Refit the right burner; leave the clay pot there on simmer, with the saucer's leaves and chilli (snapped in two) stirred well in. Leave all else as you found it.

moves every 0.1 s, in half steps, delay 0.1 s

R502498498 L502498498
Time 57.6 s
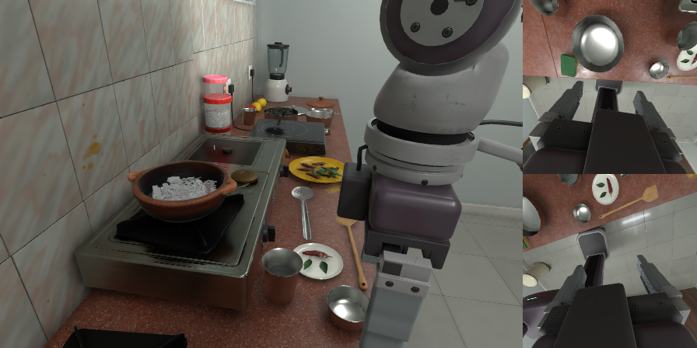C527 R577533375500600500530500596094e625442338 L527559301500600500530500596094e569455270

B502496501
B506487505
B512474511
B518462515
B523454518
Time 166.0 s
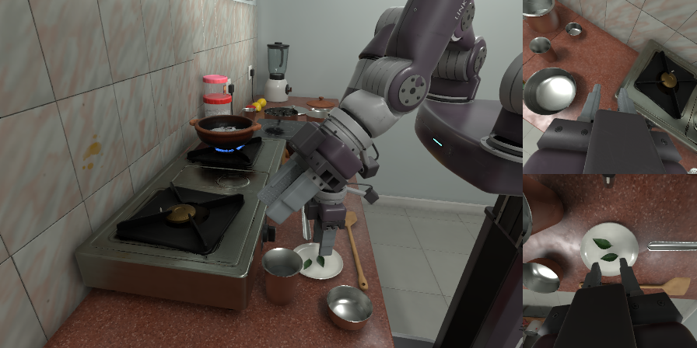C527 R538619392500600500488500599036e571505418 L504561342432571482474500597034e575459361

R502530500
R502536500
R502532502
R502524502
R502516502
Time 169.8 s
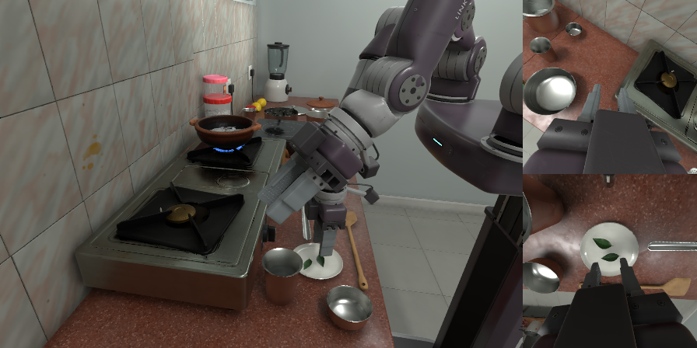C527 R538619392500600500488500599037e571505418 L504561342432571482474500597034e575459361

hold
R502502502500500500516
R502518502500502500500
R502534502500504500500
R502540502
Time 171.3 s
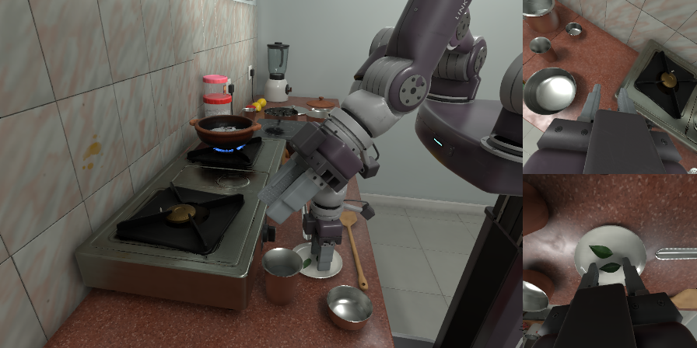C527 R538629393500600500490500599046e570514417 L504561342432571482474500597034e575459361

hold
R504500503500500500500
R504500501500500498497
hold
hold
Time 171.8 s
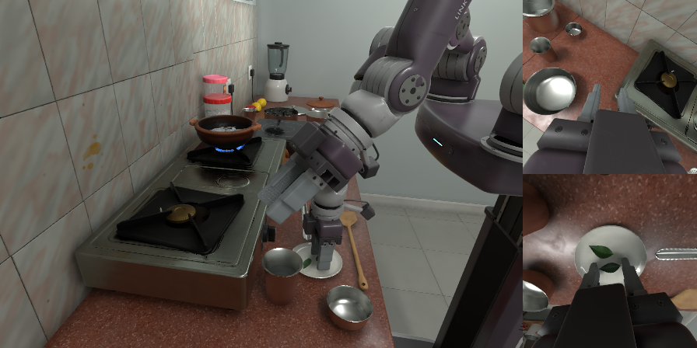C527 R538629393500600500490500599043e570514417 L504561342432571482474500597034e575459361

R502498502
hold
R502496502
R502494502
R502492500
R502490500
hold
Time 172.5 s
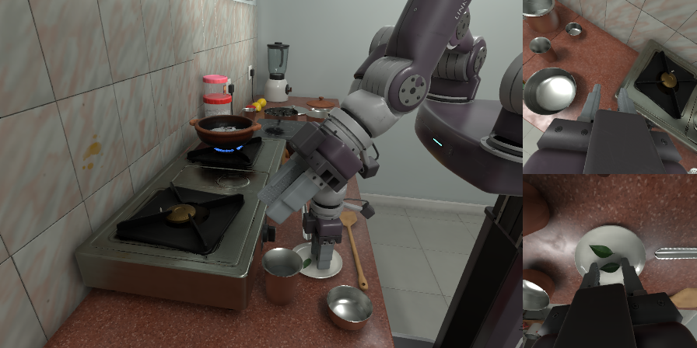C527 R538629393500600500490500599042e570513417 L504561342432571482474500597034e575459361

hold
hold
R502480502
R504464503
R504458503
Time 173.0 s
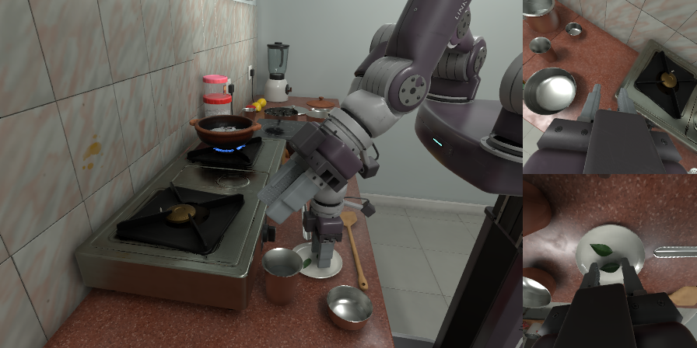C527 R538626393500600500490500599042e570512417 L504561342432571482474500597034e575459361

R504464503
R502476502
hold
hold
hold
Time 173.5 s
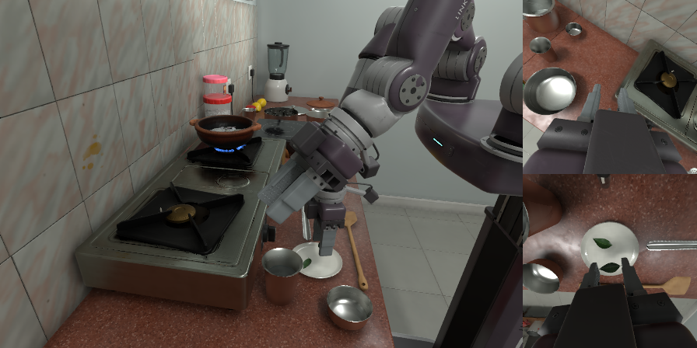C527 R538619393500600500490500599042e571505418 L504561342432571482474500597034e575459361

hold
hold
R504498501
hold
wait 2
R499464504497496504500
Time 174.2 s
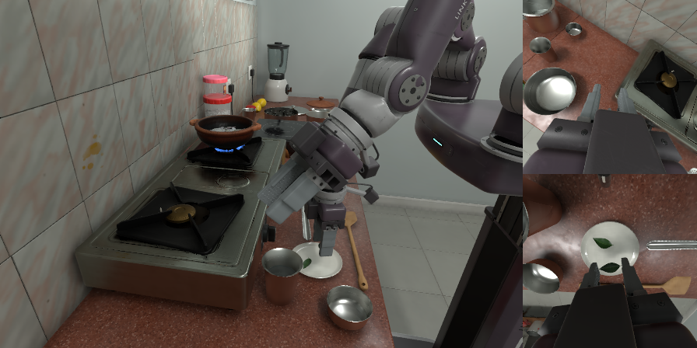C527 R538619393500600500490500599042e571505418 L504561342432571482474500597034e575459361

R494428511497494506500
R481408534495498507500
R466406558495502507500
R450416580497508508500
R439432592497512508500
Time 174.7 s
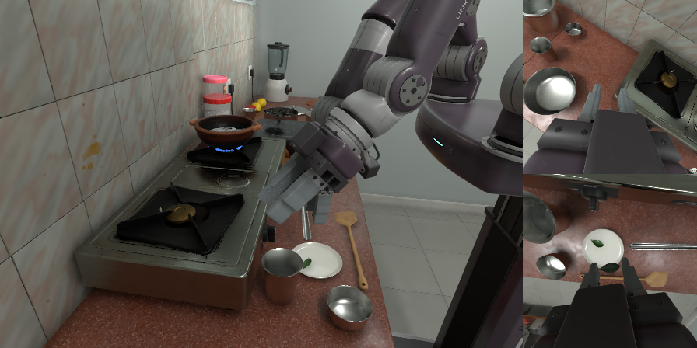C527 R532600401494600496489503599042e573490425 L504561342432571482474500597034e575459361

R433444600499514508500
R433450602499514510500
R433454606501514510500
R432456608501516510500
R430456607501514510500
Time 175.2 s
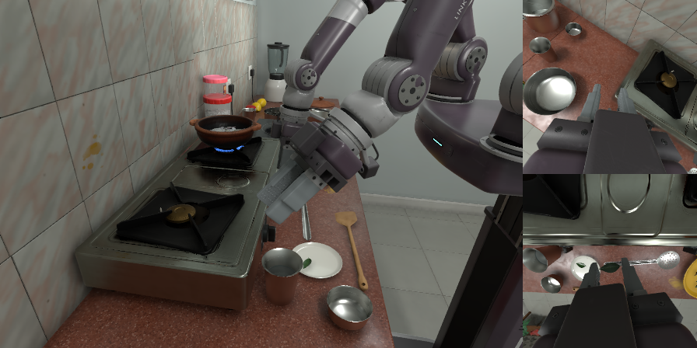C527 R514586427486599495501505600042e570480443 L504561342432571482474500597034e575459361

R430456607503514510500
R430458607503512510500
R430460609505512511500
R430464609505510511500
R430468611505510511500
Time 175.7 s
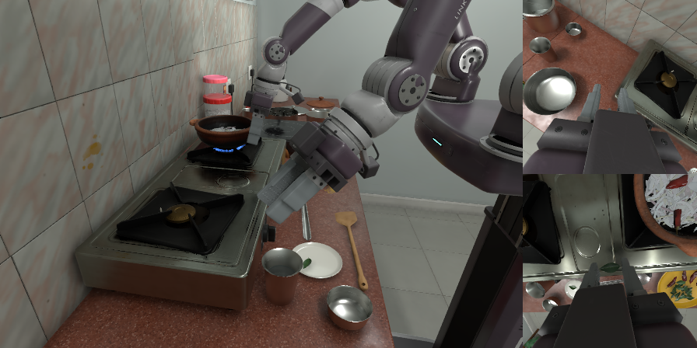C527 R495576455477597498512505599042e566479458 L504561342432571482474500597034e575459361

R430472611505508511500
R428478611507508511500
R430486611507506511500
R435496606507504509500
R450516582507504507500
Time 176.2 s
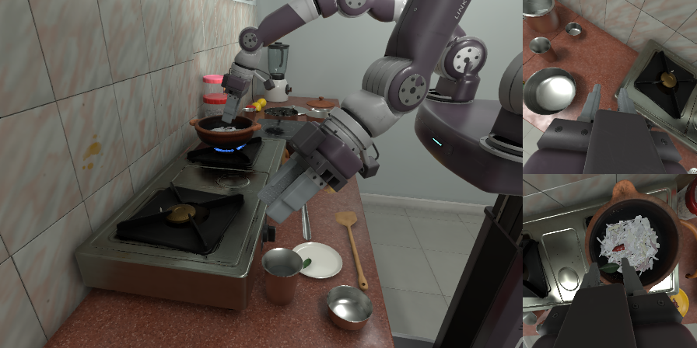C527 R478571481470595503518502598042e559487471 L504561342432571482474500597034e575459361

R466538556505504507500
R484552530
R494550511
R499532504
hold
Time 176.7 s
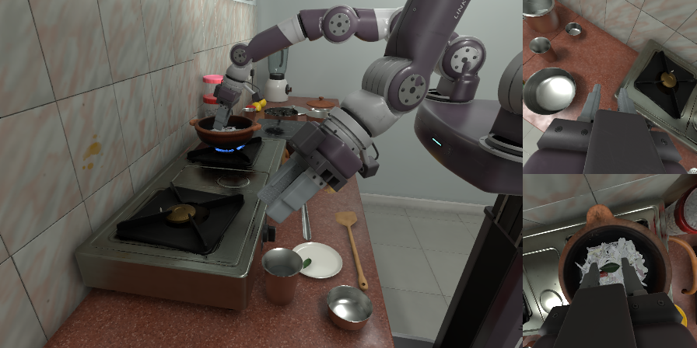C527 R469582494467594506520500598042e553503477 L504561342432571482474500597034e576459361

hold
hold
hold
hold
hold
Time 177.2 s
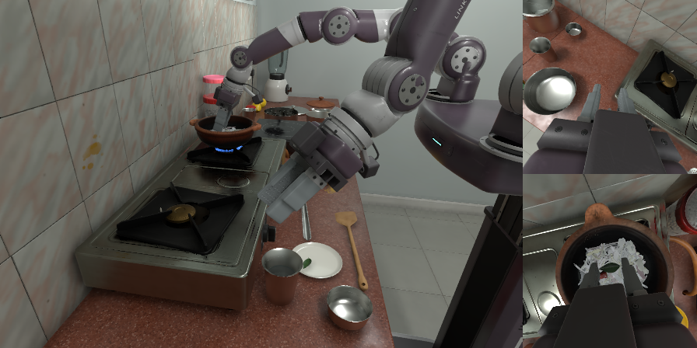C527 R469583494466594507520500598042e553504477 L504561342432571482474500597034e576459361

hold
hold
hold
hold
hold
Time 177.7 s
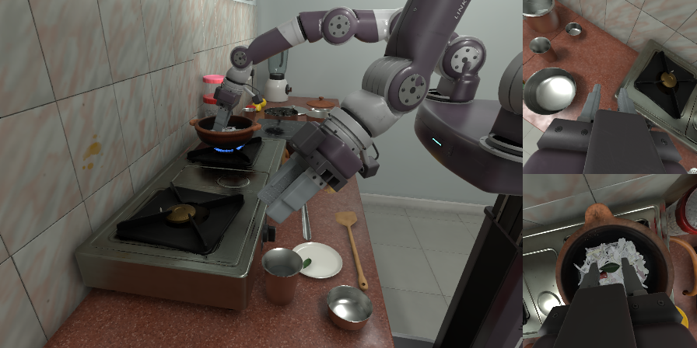C527 R469583494466594507520500598042e553504477 L504561342432571482474500597034e576459361

hold
hold
hold
hold
hold
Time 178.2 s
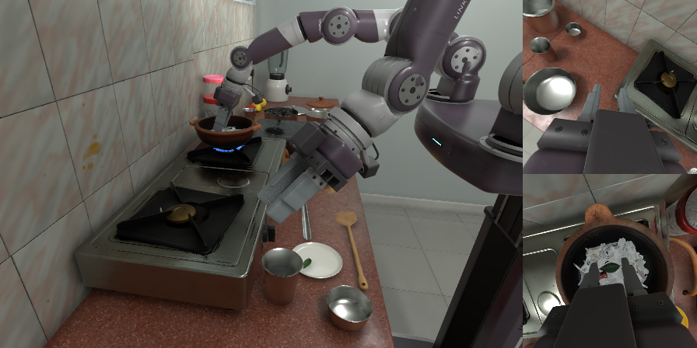C527 R469583494466594507520500598042e553504477 L504561342432571482474500597034e576459361

hold
hold
hold
hold
hold
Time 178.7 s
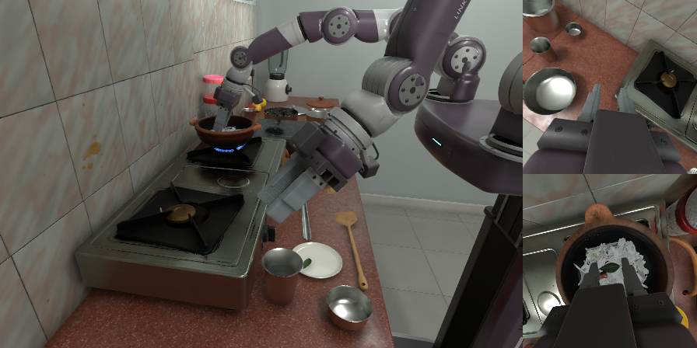C527 R469583494466594507520500598042e553504477 L504561342432571482474500597034e576459361

hold
hold
hold
hold
hold
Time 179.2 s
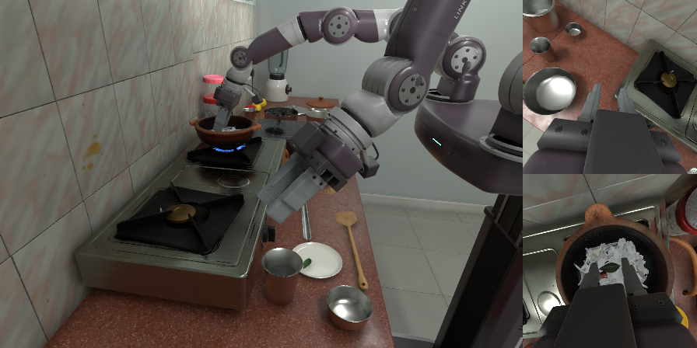C527 R469583494466594507520500598042e553504477 L504561342432571482474500597034e576459361

hold
hold
hold
hold
hold
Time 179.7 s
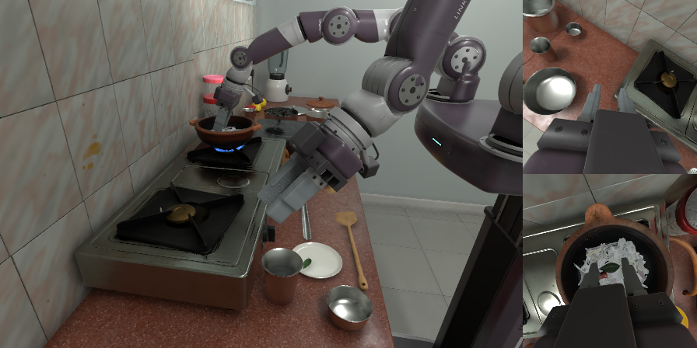C527 R469583494466594507520500598042e553504477 L504561342432571482474500597034e576459361

hold
hold
hold
hold
hold
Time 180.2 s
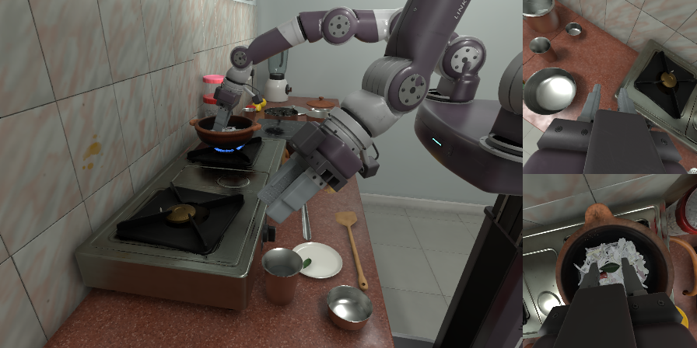C527 R469583494466594507520500598042e553504477 L504561342432571482474500597034e576459361

hold
hold
hold
hold
hold
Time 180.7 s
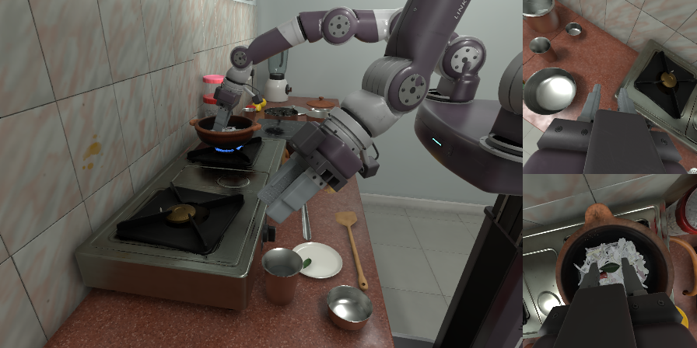C527 R469583494466594507520500598042e553504477 L504561342432571482474500597034e576459361

hold
hold
hold
hold
hold
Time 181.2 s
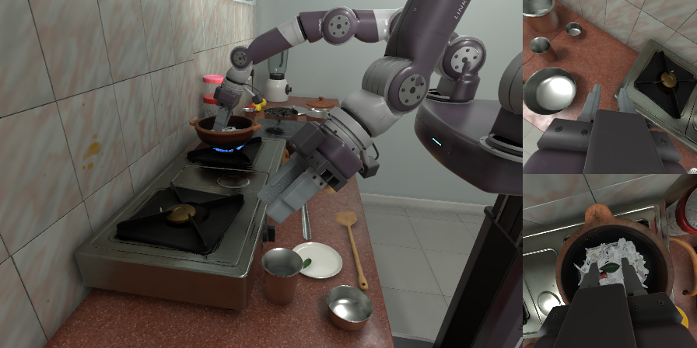C527 R469583494466594507520500598042e553504477 L504561342432571482474500597034e576459361

hold
hold
hold
hold
hold
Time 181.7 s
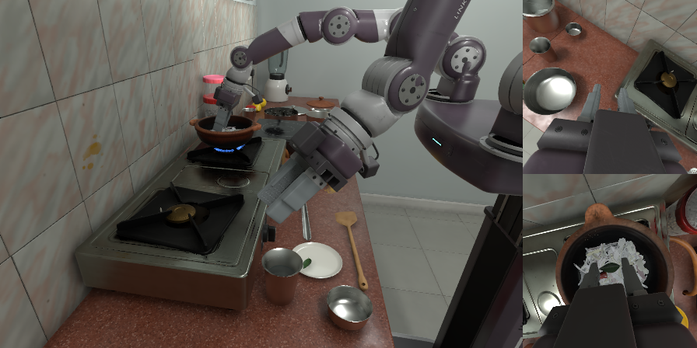C527 R469583494466594507520500598042e553504477 L504561342432571482474500597034e576459361

hold
hold
hold
hold
hold
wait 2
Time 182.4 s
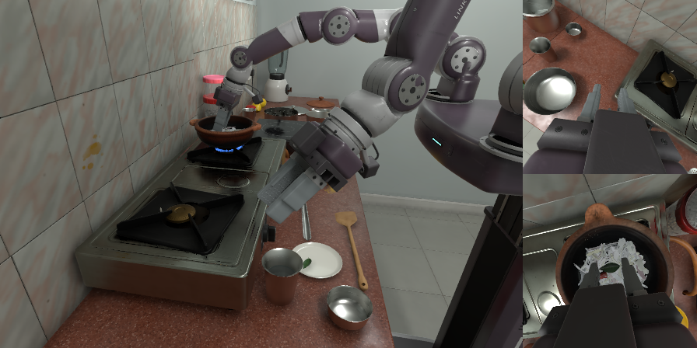C527 R469583494466594507520500598042e553504477 L504561342432571482474500597034e576459361

hold
R502498500500500500514
hold
hold
R504480501
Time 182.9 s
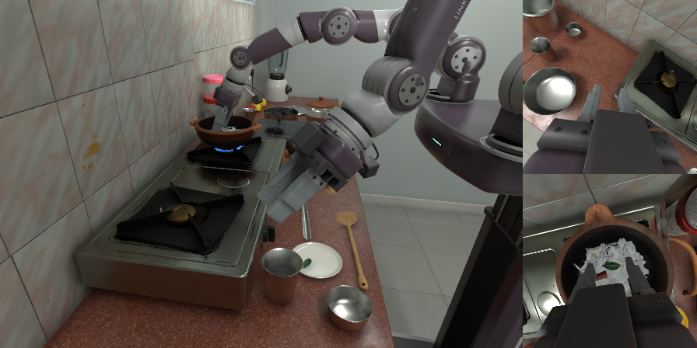C527 R469583494466594507520500598056e553504477 L504561342432571482474500597034e576459361

R504452501
R504438501
R504440499
R515458480
R529482454496502497500
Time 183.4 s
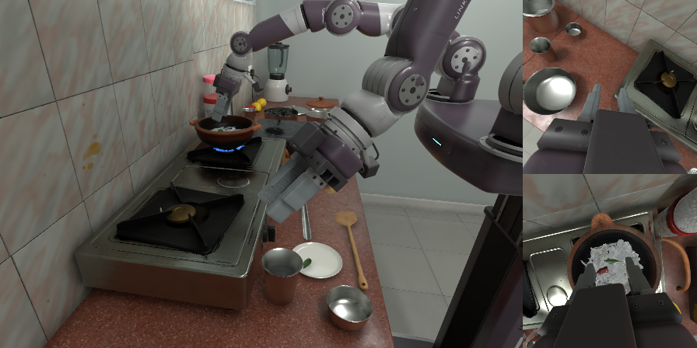C527 R469573495466594507520500598056e554497477 L504561342432571482474500597034e576459361

R545496426493506495500
R556500405491506493500
R563502394491506491500
R566504392491504491500
R564508392491504491500
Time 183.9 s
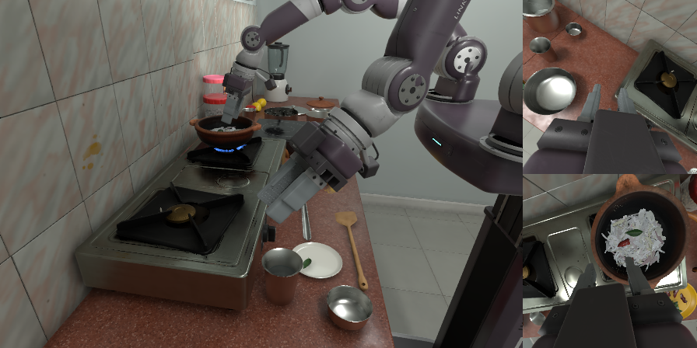C527 R480570474470595503524505597056e560484467 L504561342432571482474500597034e575459361

R563514394493504491500
R563520396493502489500
R563524398493502489500
R561526397493500489500
R561530396495500489500
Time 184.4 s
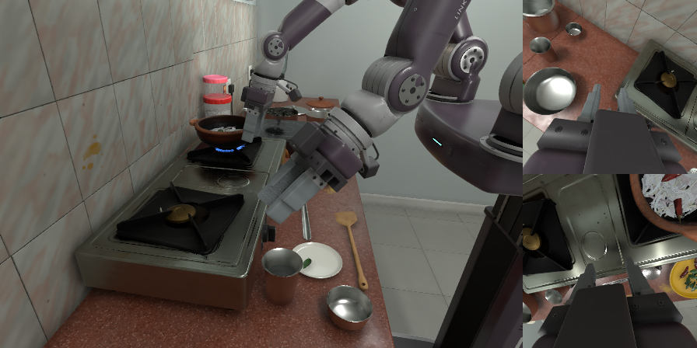C527 R495574448477597499527508596056e567478454 L504561342432571482474500597034e575459361

R561530397497500490500
R563530398497500492500
R563530398497498492500
R561528397497498490500
R561532399499498490500
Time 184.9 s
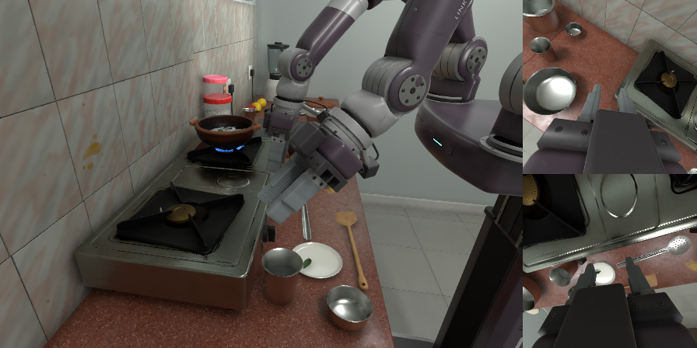C527 R511582421485599496528508596056e570479439 L504561342432571482474500597034e575459361

R560540403499500490500
R553556412499502492500
R545576426501506492500
R534596448501512492500
R520608473501518492500
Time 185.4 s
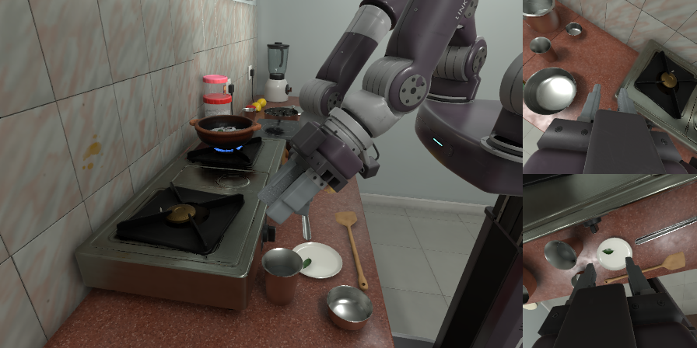C527 R526596394494600498530504595056e572490424 L504561342432571482474500597034e575459361

R510600489503520494500
R505580497503516496500
R502550500500510498500
R502520502
R502502502498502502500
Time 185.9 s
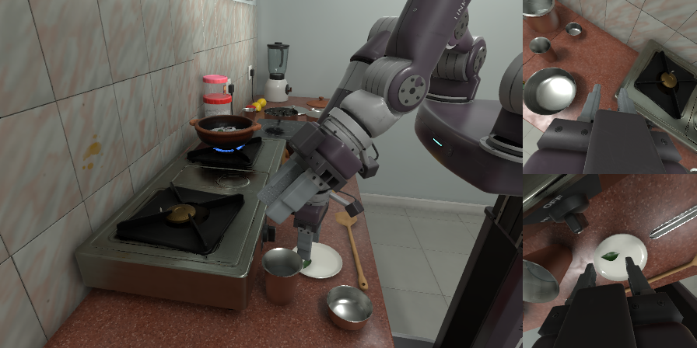C527 R529619390500600501544499590056e568510418 L504561342432571482474500597034e575459361

hold
hold
hold
hold
hold
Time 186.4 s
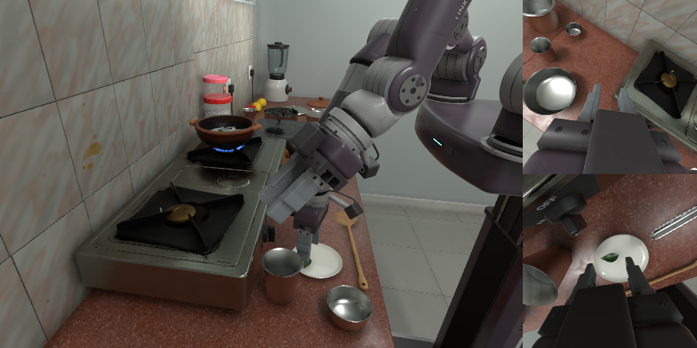C527 R529619390500600500545500589056e568510418 L504561342432571482474500597034e575459361

hold
hold
hold
hold
hold
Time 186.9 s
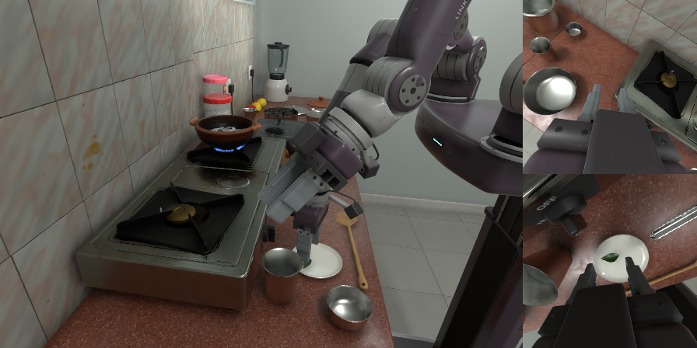C527 R529619390500600500545500589056e568510418 L504561342432571482474500597034e575459361

hold
hold
hold
hold
hold
